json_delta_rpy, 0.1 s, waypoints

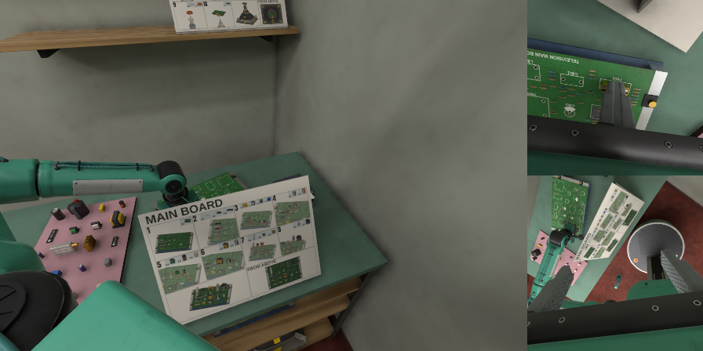R 458 75 1499, 8 18 -98, -4 -98 -19, 110. L 428 474 833, 0 1 -100, -89 45 1, 0. Base. Camera 127 40 1442, 68 35 -65, 45 -89 0

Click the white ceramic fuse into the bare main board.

{"right": {"position": {"x": 2.1, "y": 0.8, "z": -0.5}, "rotation": {"roll": -0.5, "pitch": 0.1, "yaw": 0.1}}, "left": {"position": {"x": -2.2, "y": 3.9, "z": 11.7}, "rotation": {"roll": -0.1, "pitch": -0.1, "yaw": -0.8}, "grip": 0.01}}
